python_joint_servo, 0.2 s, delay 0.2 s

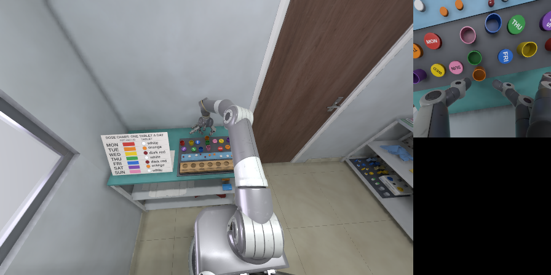R joints 6 71 28 55 -50 70 -73, 781 78 86, 0 0 -100, 28 96 0, 45, tips 0 -35 176, 30 123 158, 0 33 178, -30 123 158. Torso joints 874. Base. Camera 17 149 920, 65 -6 -76, -10 -100 0
arm.servo_j([0.110, 1.241, 0.481, 0.965, -0.875, 1.221, -1.269])
arm.gripper.move(0.045)
arm.move_thumb(0.000, -0.035, 0.176)
arm.move_index(0.030, 0.123, 0.158)
arm.move_middle(0.000, 0.033, 0.178)
arm.move_ring(-0.030, 0.123, 0.158)
torso.move(0.874)
base.move(0.000, 0.000, 0.000)

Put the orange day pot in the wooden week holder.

arm.servo_j([0.115, 1.286, 0.470, 0.960, -0.870, 1.175, -1.251])
arm.gripper.move(0.037)
arm.move_thumb(0.000, -0.031, 0.176)
arm.move_index(0.030, 0.126, 0.157)
arm.move_middle(0.000, 0.029, 0.178)
arm.move_ring(-0.030, 0.126, 0.157)
